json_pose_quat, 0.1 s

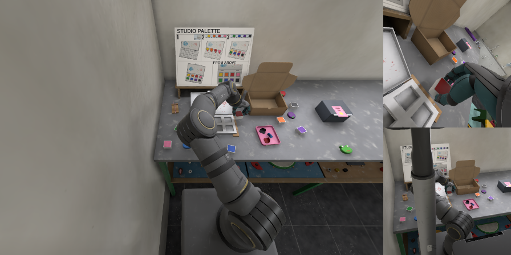R 556 -106 102, 0 0 -100, 14 -99 0, 33, tips 13 14 104, 18 60 105, 3 60 105. Base. Head -1 54. Camera 13 157 731, 59 -2 -81, -2 -100 0
{"arm": {"position": [0.556, -0.106, 0.102], "rotation": [0.002, 0.997, 0.072, 0.000], "gripper": 0.033, "thumb": [0.013, 0.014, 0.104], "index": [0.018, 0.060, 0.105], "middle": [0.003, 0.060, 0.105]}, "base": [0.000, 0.000, 0.000], "head": [-0.025, 0.942]}

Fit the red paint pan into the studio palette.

{"arm": {"position": [0.575, -0.049, 0.083], "rotation": [-0.001, 1.000, 0.024, 0.000], "gripper": 0.018, "thumb": [0.015, 0.033, 0.100], "index": [0.018, 0.048, 0.102], "middle": [0.003, 0.052, 0.103]}}
